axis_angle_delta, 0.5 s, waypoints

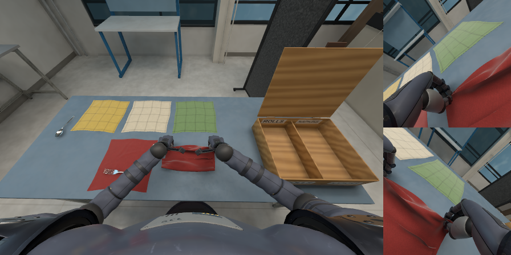R 455 -111 48, 5 1 -100, 100 5 5, 0, tips 15 50 120, 20 59 126, 2 54 125, -13 50 122, -28 52 109. L 478 125 14, 5 0 -100, -100 4 -5, 0, tips 16 -43 122, 22 -57 125, 4 -55 124, -12 -52 122, -28 -54 109. Base. Head 0 54. Camera 123 0 715, 58 0 -81, 0 -100 0

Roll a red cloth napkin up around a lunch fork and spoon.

right position: 0.0 0.0 0.0; thumb: 0.6 2.8 -1.8; index: -0.1 -2.6 -1.2; middle: 0.2 -1.0 -0.6; ring: 0.0 0.0 0.0; little: 0.0 0.1 0.0
left position: -1.5 0.3 2.2; rotation: -0.01 0.00 -1.00 1.2; thumb: 0.1 -1.4 -0.6; index: -0.1 1.1 -0.4; middle: 0.0 0.3 -0.1; ring: 0.0 0.1 0.0; little: 0.0 0.1 0.0
base: 0.0 0.0 0.0
head: -0.1 0.0
